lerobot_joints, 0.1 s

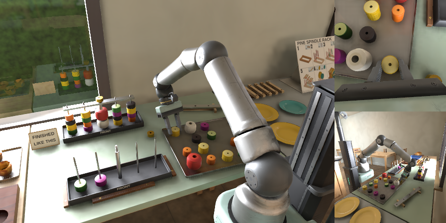R joints 90 52 10 80 -9 80 2, 88 -503 26, -9 50 -86, 99 17 0, 39. Torso joints 470. Base. Camera 467 358 718, -31 -79 -53, -93 36 1
{"j1.pos": 89.8, "j2.pos": 51.9, "j3.pos": 9.7, "j4.pos": 79.6, "j5.pos": -8.5, "j6.pos": 79.6, "j7.pos": 2.3, "grip.pos": 36, "t1.pos": 469.6, "forward.pos": 0.0, "left.pos": 0.0, "turn_left.pos": 0.0}

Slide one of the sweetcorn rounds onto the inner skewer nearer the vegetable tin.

{"j1.pos": 89.8, "j2.pos": 51.3, "j3.pos": 9.7, "j4.pos": 79.6, "j5.pos": -8.4, "j6.pos": 80.1, "j7.pos": 2.2, "grip.pos": 34, "t1.pos": 469.7, "forward.pos": 0.0, "left.pos": 0.0, "turn_left.pos": 0.0}
